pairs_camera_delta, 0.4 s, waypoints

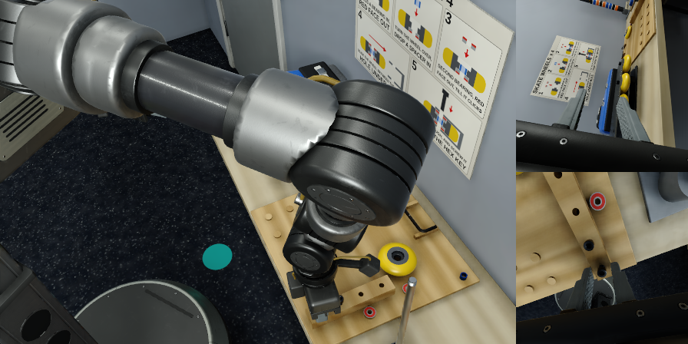R 106 235 864, 13 66 74, 20 72 -67, 27. L -202 -156 1145, 91 22 -35, 13 65 74, 46. Camera 1605, -13 -66 -74

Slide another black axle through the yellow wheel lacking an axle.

R: position x=+0 y=+0 z=+0 grip=-27 | L: rotation rx=+0.1 ry=+0.1 rz=+0.0
